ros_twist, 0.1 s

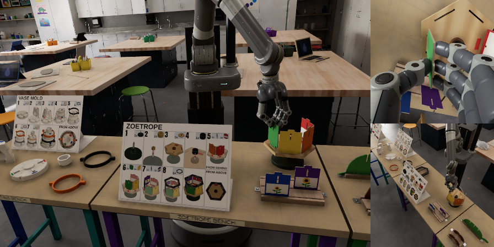R 489 259 205, -3 13 -99, -21 97 13, 0, tips 0 -11 176, 30 10 178, 0 10 178, -30 10 178. Base. Camera 1516 -49 673, -91 -5 -40, -2 100 -7

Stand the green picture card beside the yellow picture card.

twist: {linear: {x: -0.004, y: 0.000, z: -0.006}, angular: {x: -0.05, y: 0.00, z: 0.00}}
gripper: {position: 0.000}
thumb: {thumb_x: 0.000, thumb_y: 0.000, thumb_z: 0.000}
index: {index_x: 0.000, index_y: 0.000, index_z: 0.000}
middle: {middle_x: 0.000, middle_y: 0.000, middle_z: 0.000}
ring: {ring_x: 0.000, ring_y: 0.000, ring_z: 0.000}
cmd_vel: {linear: {x: 0.000, y: 0.000}, angular: {z: 0.00}}
